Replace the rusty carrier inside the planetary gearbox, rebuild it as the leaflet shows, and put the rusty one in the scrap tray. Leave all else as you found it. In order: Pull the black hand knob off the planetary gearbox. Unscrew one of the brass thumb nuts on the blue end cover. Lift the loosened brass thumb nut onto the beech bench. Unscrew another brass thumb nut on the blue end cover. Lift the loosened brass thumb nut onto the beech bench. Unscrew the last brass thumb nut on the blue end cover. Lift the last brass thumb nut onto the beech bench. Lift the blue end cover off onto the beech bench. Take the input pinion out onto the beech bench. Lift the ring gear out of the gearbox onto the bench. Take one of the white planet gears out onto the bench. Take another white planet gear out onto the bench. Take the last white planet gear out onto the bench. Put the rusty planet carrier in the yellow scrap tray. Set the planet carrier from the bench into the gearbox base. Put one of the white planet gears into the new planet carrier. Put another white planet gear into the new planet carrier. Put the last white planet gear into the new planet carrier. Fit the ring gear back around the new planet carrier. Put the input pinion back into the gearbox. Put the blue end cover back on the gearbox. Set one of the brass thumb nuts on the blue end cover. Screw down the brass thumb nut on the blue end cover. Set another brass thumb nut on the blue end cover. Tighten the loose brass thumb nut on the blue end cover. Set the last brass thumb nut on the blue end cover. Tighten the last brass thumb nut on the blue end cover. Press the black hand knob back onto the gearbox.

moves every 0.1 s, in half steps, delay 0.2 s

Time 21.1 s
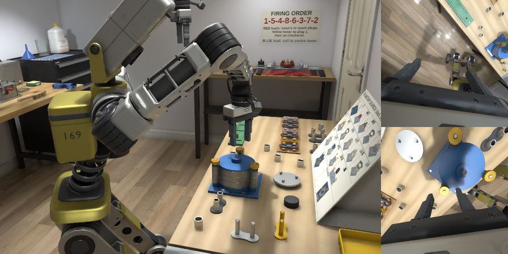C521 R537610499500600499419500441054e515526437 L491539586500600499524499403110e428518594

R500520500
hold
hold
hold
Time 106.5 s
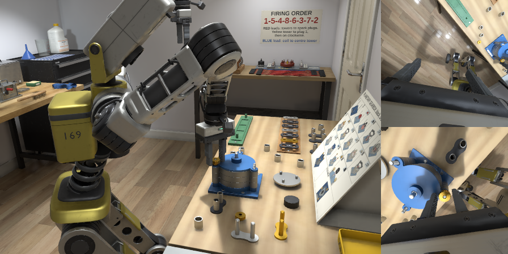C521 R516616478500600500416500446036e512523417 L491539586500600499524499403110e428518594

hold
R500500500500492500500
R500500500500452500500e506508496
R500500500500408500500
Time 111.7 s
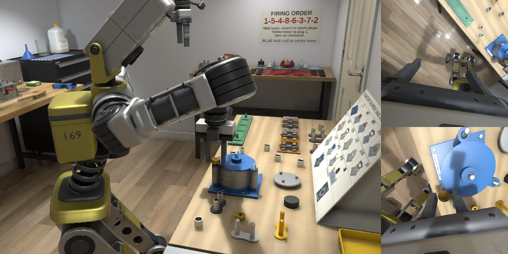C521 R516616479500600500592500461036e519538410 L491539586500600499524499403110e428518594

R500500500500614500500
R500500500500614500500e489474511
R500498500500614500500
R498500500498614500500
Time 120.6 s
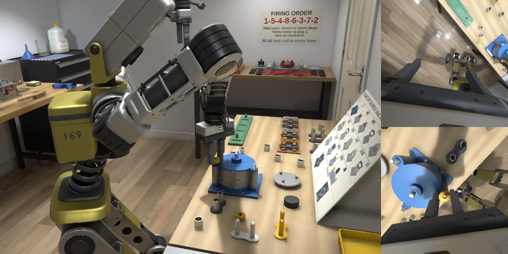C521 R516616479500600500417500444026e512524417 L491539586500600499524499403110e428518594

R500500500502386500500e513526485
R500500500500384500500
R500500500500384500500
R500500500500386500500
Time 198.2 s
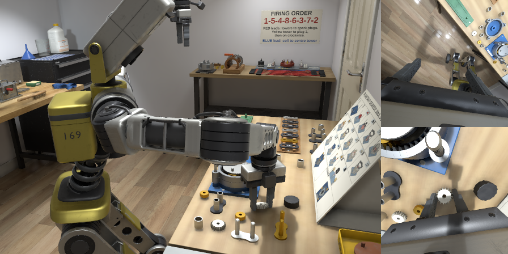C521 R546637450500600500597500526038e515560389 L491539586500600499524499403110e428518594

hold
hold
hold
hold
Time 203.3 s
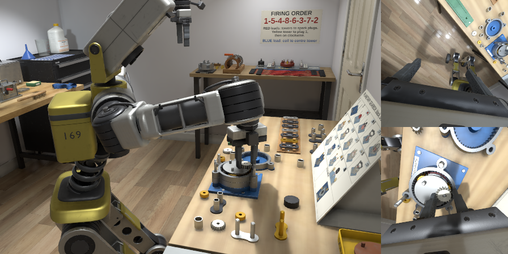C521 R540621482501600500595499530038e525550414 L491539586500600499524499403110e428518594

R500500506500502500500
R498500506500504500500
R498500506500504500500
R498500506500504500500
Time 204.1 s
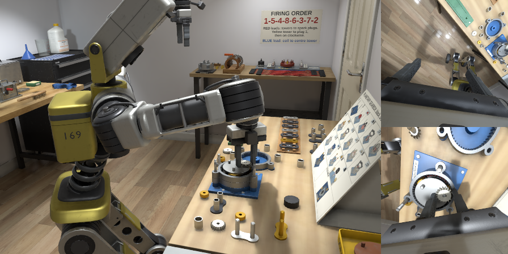C521 R540621484501600500597500526038e525549415 L491539586500600499524499403110e428518594

R498500502
R498500504
R497500508
R497500508
hold
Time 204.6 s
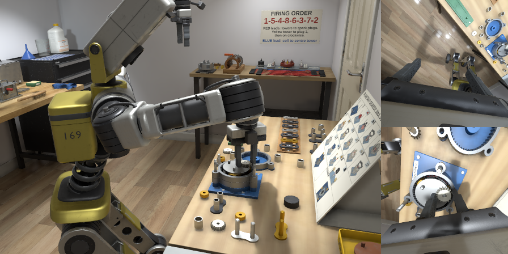C521 R540621484501600500597499526038e525549416 L492539586500600499524499403110e428518594

hold
R498500500
R498500498
R498500494
R498500494
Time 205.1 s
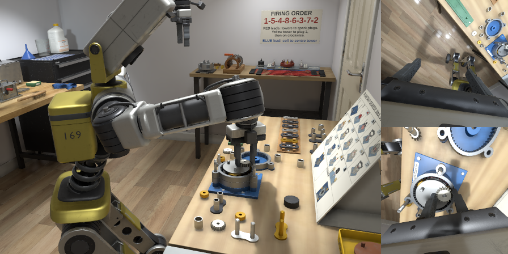C521 R540621485501600500597499526038e525549416 L491539586500600499524499403110e428518594

R498500496
hold
hold
R498500498500500500510
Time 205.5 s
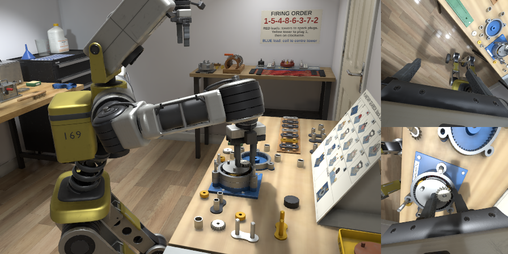C521 R540621484501600500597499526038e525549416 L491539586500600499524499403110e428518594

hold
hold
hold
R502492500
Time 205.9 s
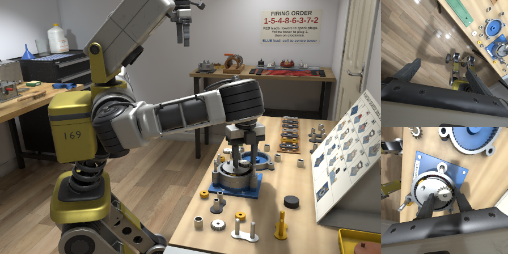C521 R539622484501600500597499526048e525549415 L491539586500600499524499403110e428518594

R500476500
R498460494500496500500
R493452485500488502500
R486456469500480500500
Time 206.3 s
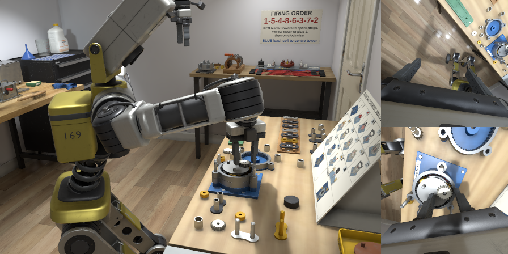C521 R539618484501600500596499526048e525548415 L491539586500600499524499403110e428518594

R478466456500474500500e478484452
R471480438500468500500e473494440
R466496422500466502500e466506422
R461510413500466502500
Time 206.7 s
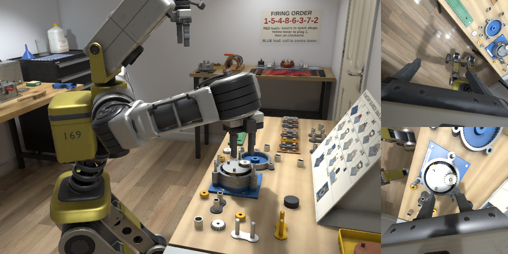C521 R536610478501600500592499539048e521545407 L491539586500600499524499403110e428518594

R457520407498466500500
R454524405498466500500
R456528405500466500500
R459534409500466500500
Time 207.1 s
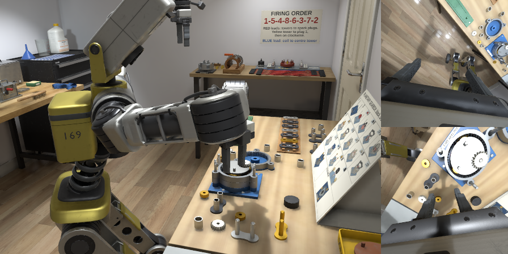C521 R526612456501600500576500565048e512549389 L491539586500600499524499403110e428518594

R461540417498466500500
R468546430498468502500
R476554446498470502500
R483554465498474500500
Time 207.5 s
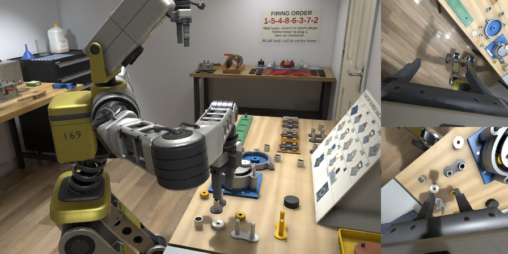C521 R518620437501600501557499582048e495560370 L491539586500600499524499403110e428518594

R491546483500482500500
R497530492500492500500
R502512498
hold
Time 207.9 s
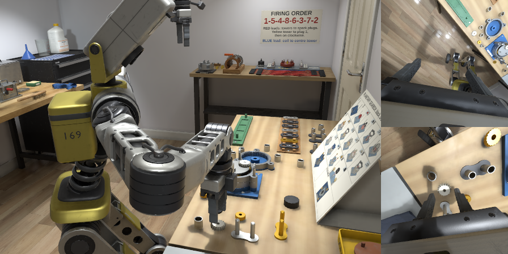C521 R514630430500600500543500590048e486567364 L491539586500600499524499403110e428518594

R500500500
hold
R500508500
R500522502
R500530502
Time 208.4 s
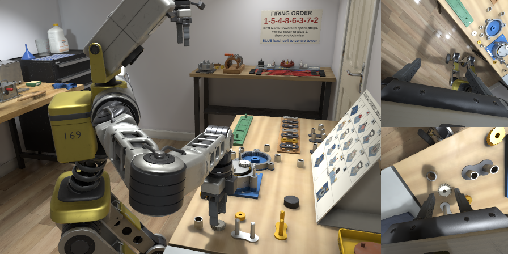C521 R514631430500600500542500591048e486567364 L491539586500600499524499403110e428518594

R500528500
R500520500
hold
hold
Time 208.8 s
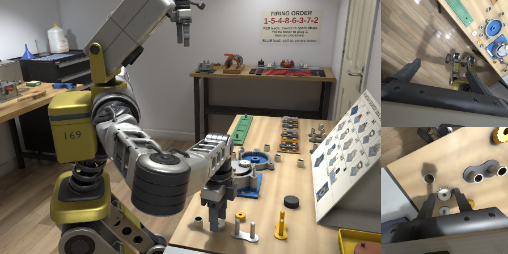C521 R515637430500600500542500591048e487568365 L491539586500600499524499403110e428518594

hold
R500500500500500500494
hold
R500500500500500500494
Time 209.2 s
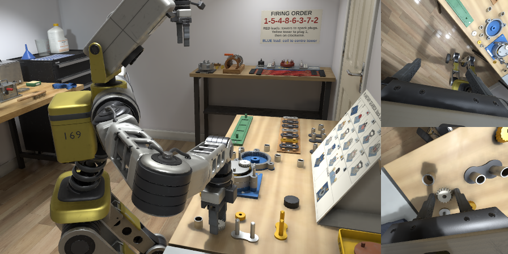C521 R515638430500600500542500591048e487568365 L491539586500600499524499403110e428518594

hold
R500500500500500500494
hold
R500494500
R500484500
R500470500500504500500
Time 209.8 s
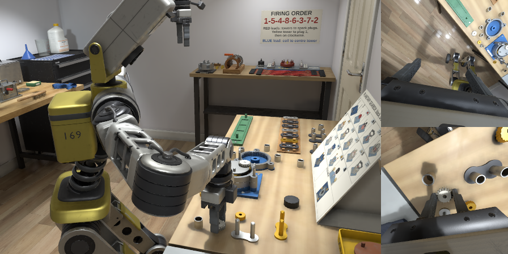C521 R515638430500600500542500591038e487568365 L491539586500600499524499403110e428518594

R500456502500512500500
R503442510500524500500
R508430521500538500500e519470511
R513428535500546500500
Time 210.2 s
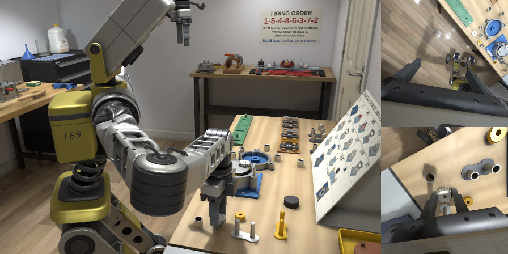C521 R515632430500600500546500589038e486567365 L491539586500600499524499403110e428518594

R518434551500550500500
R523446568500552502500
R528458582500554502500
R531474592500554500500
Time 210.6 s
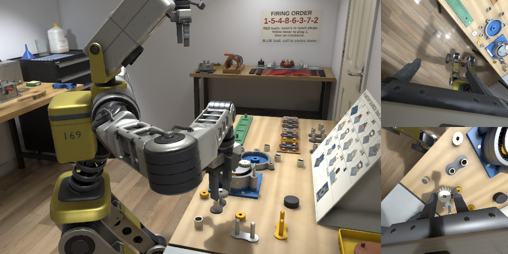C521 R517616438501600500573500569038e494559370 L491539586500600500524499403110e428518594

R532488598500552498500e569454589
R531496594502552500500e557462590
R531504586502554500500e544472581
R526514570502550500500
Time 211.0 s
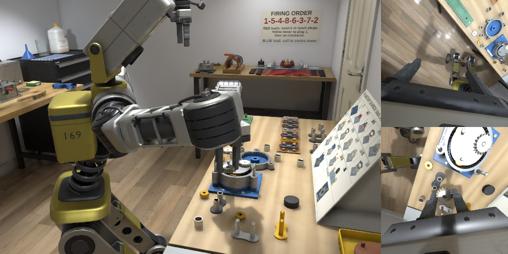C521 R524610458500600499594500535038e511548388 L491539586500600500524500403110e428518594

R518522553500542498500
R513526533500532498500
R507526515502518500500
R502520506502506500500
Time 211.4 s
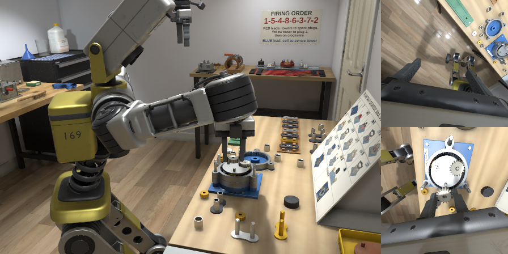C521 R529612474500600499600500498038e519544404 L491539586500600499524499403110e428518594

hold
hold
hold
R500506496500504500500
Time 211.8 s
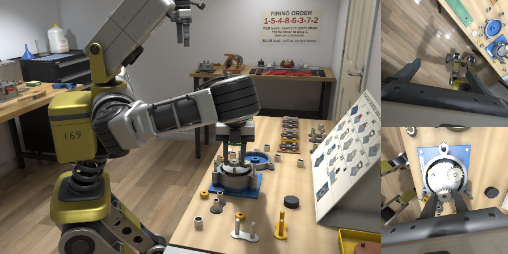C521 R530617476500600500599500490038e521546406 L491539586500600499524499403110e428518594

R500514496500506500500
R500514498
R500510500
R500510500
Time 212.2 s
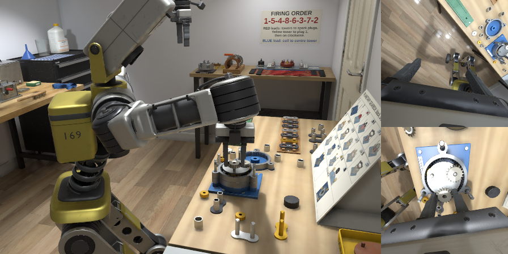C521 R530618476500600500599500488038e521546406 L491539586500600499524499403110e428518594

R500512500
R500512500
R500510500
hold
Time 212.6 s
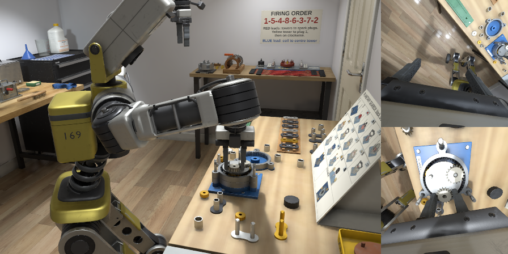C521 R530620476500600500599500487038e521547406 L491539586500600499524499403110e428518594

hold
R500502500500500500510
hold
hold
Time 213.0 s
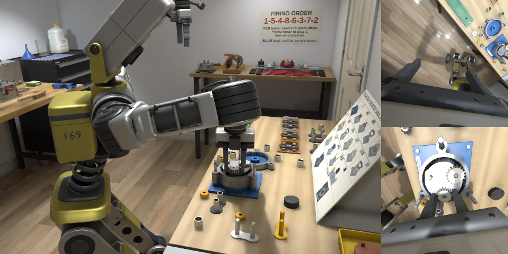C521 R530622476500600500599500487038e522548406 L491539586500600499524499403110e428518594

hold
R500496500
R500484500
R500468502
R501458514500494500500
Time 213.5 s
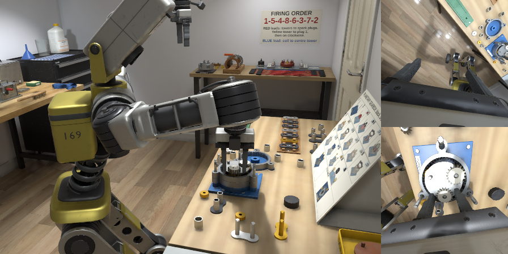C521 R530622476500600500599500487048e522548406 L491539586500600499524499403110e428518594

R500454530500486500500
R502460550500478500500
R501468570498472500500
R503480588500468500500e515488587
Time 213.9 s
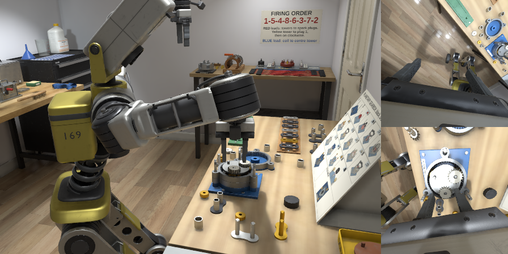C521 R530613479500600500600500492048e521545408 L491539586500600499524499403110e428518594

R504488602500466500500e514494597
R502492606500468500500e510504604
R502498606502468500500e504512602
R504504606502466500500e496518603
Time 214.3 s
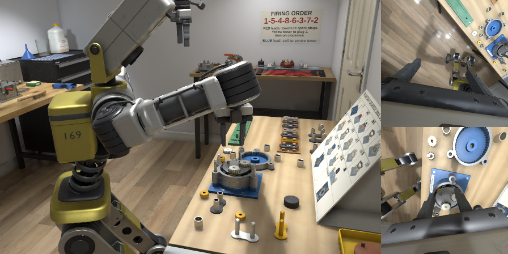C521 R531608497500600500599500516048e524542427 L491539586500600500524500403110e428518594

R504510606502466500500
R504520604500466498500
R504532598500466498500
R503546586502466500500
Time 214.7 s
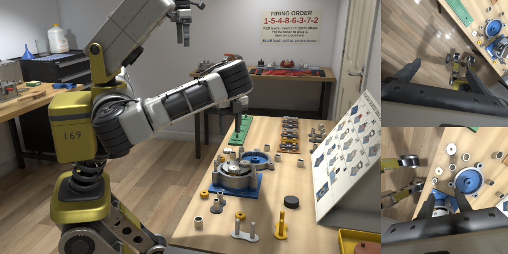C521 R531608521499600500591501541048e524546450 L491539586500600500524500403110e428518594

R503558570502468500500
R504566550502470498500
R504568532502474498500
R503558516502482498500
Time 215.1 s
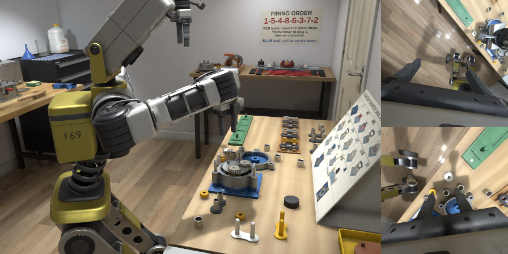C521 R532618540499600500578501563048e518556470 L491539586500600500524499403110e428518594

R503544508500488498500
R502524502500494500500
hold
hold
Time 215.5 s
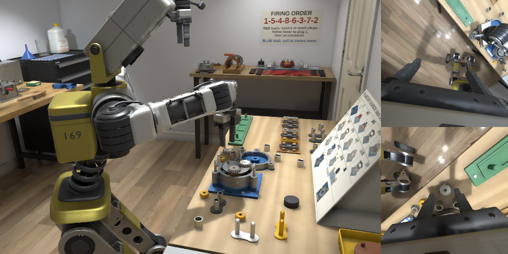C521 R532630545500600500567500574048e516565476 L491539586500600500524499403110e428518594

hold
R502514500
R504528500500502498500
R502532500
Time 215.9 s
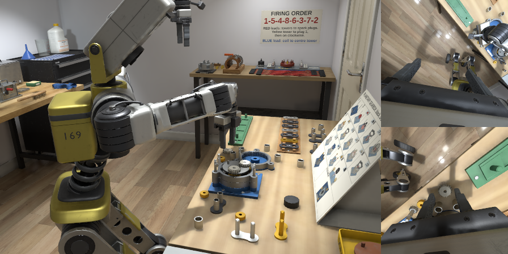C521 R532631545500600500567500574048e516565476 L491539586500600499524499403110e428518594

R500526500
R500514500
hold
hold
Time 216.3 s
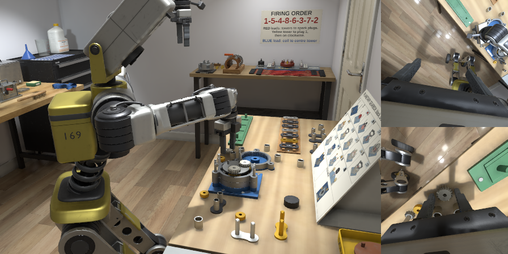C521 R532637545500600500568500574048e515568476 L491539586500600499524499403110e428518594

R500500500500500500494
hold
hold
R500500500500500500494
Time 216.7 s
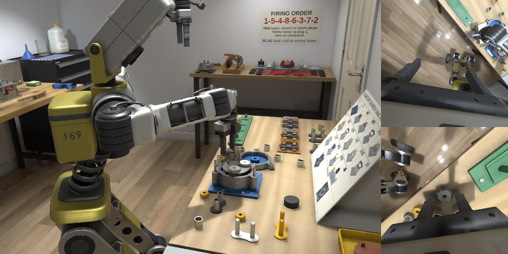C521 R532638545501600500568500574042e515569476 L491539586500600499524499403110e428518594

hold
R500500500500500500494
hold
R500500500500500500494
R500498500
R500490500
R500478500
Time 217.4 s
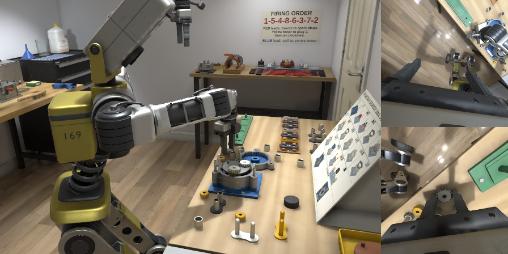C521 R532638545501600500568500574038e515569476 L491539586500600499524499403110e428518594

R500462498
R499448492500502500500
R499436482500506500500
R498426472500508502500
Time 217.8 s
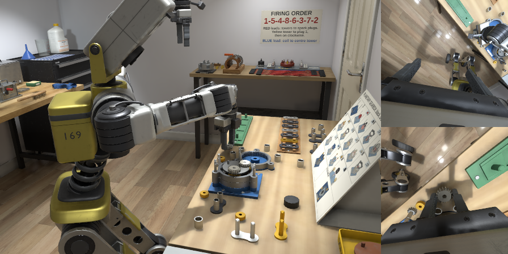C521 R532632545501600500568499574038e516566476 L491539586500600499524499403110e428518594

R496426454500508502500
R493434436500510500500
R492448418500510500500e526448416
R491460408498510502500
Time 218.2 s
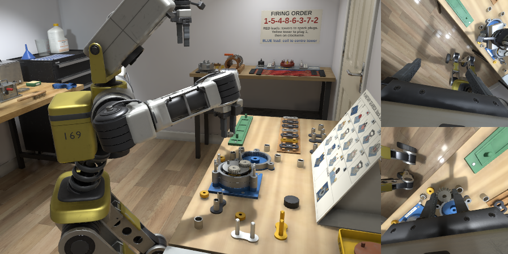C521 R532616537501600501572499569038e520556467 L491539586500600499524499403110e428518594

R490472400498510502500
R490482398498508502500
R490492396498510502500
R490498398498510500500
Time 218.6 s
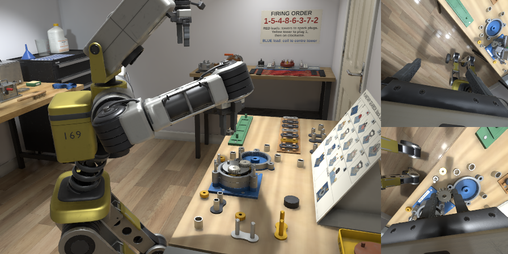C521 R530608516501600501577499564038e525546447 L491539586500600499524499403110e428518594

R491508410500510500500
R492518424500510502500e492500428
R494530444498508502500
R497536462498506500500
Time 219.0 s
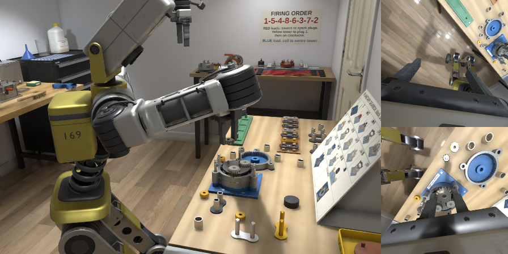C521 R527608495501600501582499558038e525545425 L491539586500600499524499403110e428518594

R498536480
R499528492
R500514498
hold
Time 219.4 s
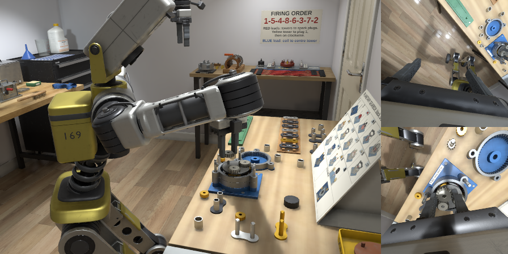C521 R527615488500600500584500555038e525547417 L491539586500600499524499403110e428518594

hold
R502508502
R502514502
R502514502
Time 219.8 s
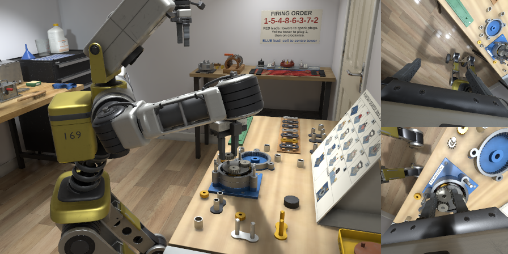C521 R527616488500600500584500555038e525548417 L491539586500600499524499403110e428518594

R500512500
R500512500
R500512500
R500514502
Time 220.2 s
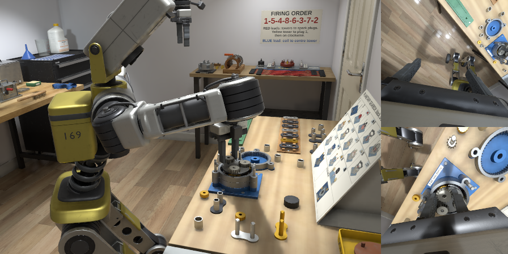C521 R527619488500600500584500555038e525549418 L491539586500600499524499403110e428518594

R500510502
hold
R500502500
hold
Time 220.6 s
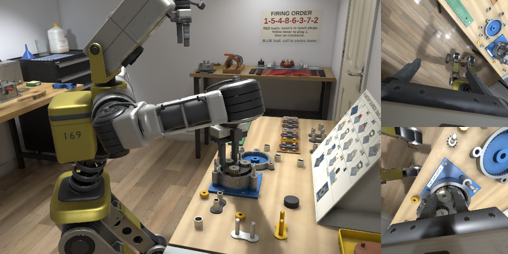C521 R527621488500600500584500555038e526550418 L491539586500600499524499403110e428518594

hold
R500502500500500502510
hold
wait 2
R500490500
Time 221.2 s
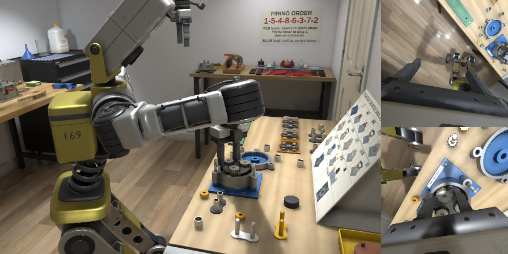C521 R527622488500600500584500555048e526551418 L491539586500600499524499403110e428518594

R500474502
R502460506500504500500
R505450512500508500500
R510454523500512500500
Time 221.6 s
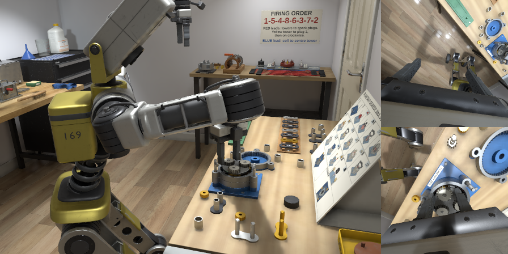C521 R527619488500600500584500555048e525549418 L491539586500600499524499403110e428518594

R515466537500516500500
R522486552500516500500
R527504566500516500500e505498570
R530524574500518500500
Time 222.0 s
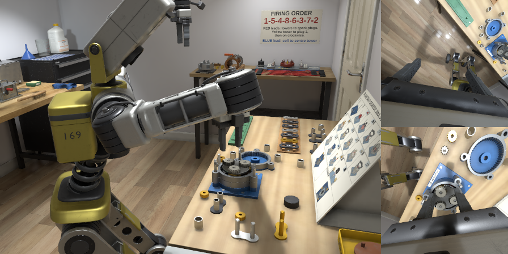C521 R529610492500600500587500549048e525545422 L491539586500600499524499403110e428518594

R532540576500516498500
R527554566500516498500
R522562550500516498500
R514560531502514500500
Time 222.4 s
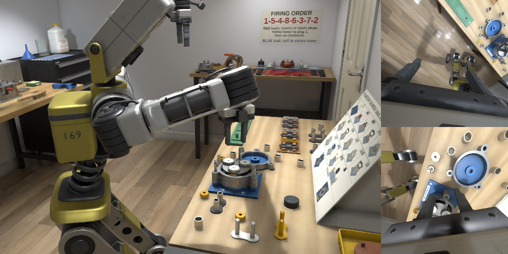C521 R536614509499600500593501536048e526548439 L491539586500600500524500403110e428518594

R507552513502510500500
R502534504500506498500
hold
R500502500
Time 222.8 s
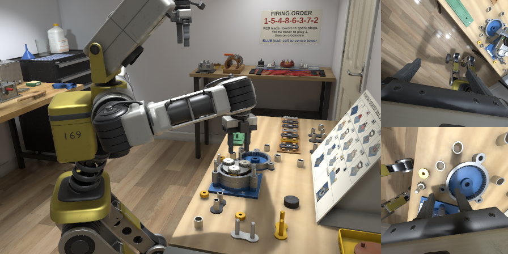C521 R539626517499600500597501525048e527556447 L491539586500600500524499403110e428518594

hold
hold
R500516500502502502495
R500530500
R500534498500502500500
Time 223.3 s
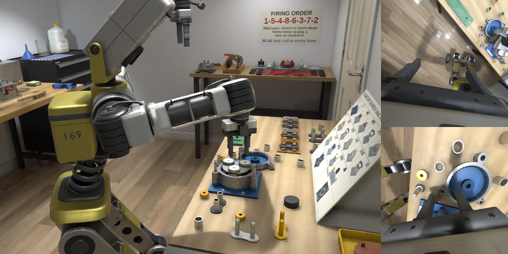C521 R539628517500600500597500525048e527556448 L491539586500600499524499403110e428518594

R500526500
R500514500
hold
hold
